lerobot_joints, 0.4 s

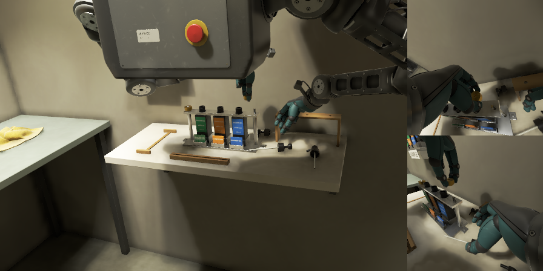R joints 24 56 -61 111 60 -28 32, 415 -107 92, -22 50 -84, 92 39 -1, 52, tips 15 13 124, 24 80 125, 7 80 126, -10 40 66. L joints 41 17 -68 111 7 -111 89, 452 17 188, 0 0 -100, -91 -42 0, 21, tips 15 -27 124, 24 -62 125, 6 -64 125, -10 -43 56. Torso joints 623. Base. Camera -698 -346 545, 83 40 -38, 39 -91 -10
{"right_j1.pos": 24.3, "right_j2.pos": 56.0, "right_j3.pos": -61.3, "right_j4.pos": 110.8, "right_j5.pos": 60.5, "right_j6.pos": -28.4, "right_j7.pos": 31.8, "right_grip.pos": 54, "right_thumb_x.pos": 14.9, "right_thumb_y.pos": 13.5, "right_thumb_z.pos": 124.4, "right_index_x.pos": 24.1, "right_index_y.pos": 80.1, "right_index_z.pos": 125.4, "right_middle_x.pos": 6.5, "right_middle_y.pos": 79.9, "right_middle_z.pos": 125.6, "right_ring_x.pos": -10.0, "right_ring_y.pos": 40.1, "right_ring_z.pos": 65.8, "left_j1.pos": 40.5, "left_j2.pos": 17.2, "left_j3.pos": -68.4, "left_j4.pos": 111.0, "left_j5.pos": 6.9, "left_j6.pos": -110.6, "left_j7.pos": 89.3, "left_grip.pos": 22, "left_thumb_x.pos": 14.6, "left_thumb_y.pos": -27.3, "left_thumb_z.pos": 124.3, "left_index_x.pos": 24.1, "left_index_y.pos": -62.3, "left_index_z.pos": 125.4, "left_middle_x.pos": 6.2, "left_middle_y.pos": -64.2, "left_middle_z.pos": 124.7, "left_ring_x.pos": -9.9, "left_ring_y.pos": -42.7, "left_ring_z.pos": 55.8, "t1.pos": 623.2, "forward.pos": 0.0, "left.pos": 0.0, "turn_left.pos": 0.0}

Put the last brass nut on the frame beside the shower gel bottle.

{"right_j1.pos": 24.3, "right_j2.pos": 55.9, "right_j3.pos": -61.3, "right_j4.pos": 110.7, "right_j5.pos": 60.5, "right_j6.pos": -28.4, "right_j7.pos": 31.7, "right_grip.pos": 53, "right_thumb_x.pos": 14.8, "right_thumb_y.pos": 13.7, "right_thumb_z.pos": 124.3, "right_index_x.pos": 24.1, "right_index_y.pos": 80.6, "right_index_z.pos": 125.4, "right_middle_x.pos": 6.5, "right_middle_y.pos": 80.1, "right_middle_z.pos": 125.6, "right_ring_x.pos": -10.0, "right_ring_y.pos": 40.0, "right_ring_z.pos": 65.8, "left_j1.pos": 39.4, "left_j2.pos": 15.2, "left_j3.pos": -71.6, "left_j4.pos": 109.2, "left_j5.pos": 5.1, "left_j6.pos": -107.4, "left_j7.pos": 88.5, "left_grip.pos": 6, "left_thumb_x.pos": 17.6, "left_thumb_y.pos": -44.3, "left_thumb_z.pos": 119.3, "left_index_x.pos": 22.7, "left_index_y.pos": -52.5, "left_index_z.pos": 122.4, "left_middle_x.pos": 6.3, "left_middle_y.pos": -56.2, "left_middle_z.pos": 121.7, "left_ring_x.pos": -9.9, "left_ring_y.pos": -42.7, "left_ring_z.pos": 55.7, "t1.pos": 623.3, "forward.pos": 0.0, "left.pos": 0.1, "turn_left.pos": 0.0}
